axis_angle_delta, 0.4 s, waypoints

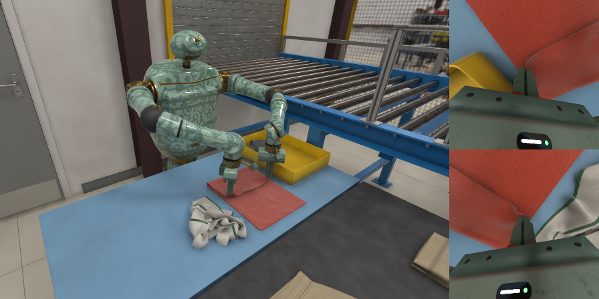R 573 -107 47, -1 -1 -100, 69 -72 0, 2. L 581 109 47, -1 0 -100, -72 -70 1, 3. Base. Camera 1185 -648 655, -68 57 -46, 63 78 3

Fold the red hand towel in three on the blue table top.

right position: 2.0 -0.5 -1.7; rotation: 0.20 -0.97 0.16 0.5; gripper: 1.6
left position: 2.1 0.4 -1.7; rotation: 0.07 -0.99 -0.14 0.5; gripper: 2.0
base: 0.0 0.0 0.0
